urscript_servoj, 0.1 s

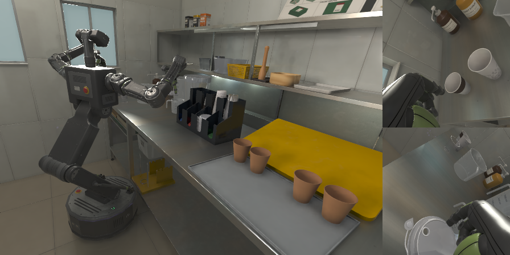R joints 117 107 -79 109 122 -99 -52, 266 -455 250, 14 -8 -99, 47 88 -1, 50, tips 15 3 125, 15 92 126, 6 45 67, -10 42 59, -22 41 53. L joints 128 74 -100 93 85 -81 10, 486 450 298, 3 17 -99, -100 9 -1, 69, tips 15 12 123, 15 -101 125, 6 -43 74, -9 -41 66, -21 -39 59. Torso joints 389. Base. Camera -902 -1153 512, 85 39 -36, 44 -90 6
servoj([2.0415, 1.8724, -1.3746, 1.8991, 2.1282, -1.7284, -0.9018]) # right
rq_move(121) # right
set_thumb([0.015, 0.003, 0.125]) # right
set_index([0.015, 0.092, 0.126]) # right
set_middle([0.006, 0.045, 0.067]) # right
set_ring([-0.010, 0.042, 0.059]) # right
set_little([-0.022, 0.041, 0.053]) # right
servoj([2.2360, 1.2871, -1.7489, 1.6237, 1.4827, -1.4138, 0.1747]) # left
rq_move(72) # left
set_thumb([0.015, 0.012, 0.123]) # left
set_index([0.015, -0.101, 0.125]) # left
set_middle([0.006, -0.043, 0.074]) # left
set_ring([-0.009, -0.041, 0.066]) # left
set_little([-0.021, -0.039, 0.059]) # left
set_torso([0.389])
set_base([0.000, 0.000, 0.0000])

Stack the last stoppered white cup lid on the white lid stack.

servoj([2.0606, 1.9275, -1.3676, 1.8599, 2.0413, -1.7305, -0.8615]) # right
rq_move(161) # right
set_thumb([0.015, 0.009, 0.125]) # right
set_index([0.015, 0.085, 0.126]) # right
set_ring([-0.010, 0.041, 0.059]) # right
servoj([2.2348, 1.2882, -1.7496, 1.6255, 1.4817, -1.4122, 0.1757]) # left
set_thumb([0.015, 0.012, 0.124]) # left
set_index([0.015, -0.105, 0.124]) # left
set_middle([0.006, -0.044, 0.074]) # left
set_ring([-0.009, -0.040, 0.065]) # left
set_torso([0.390])
set_base([0.000, 0.000, 0.0001])
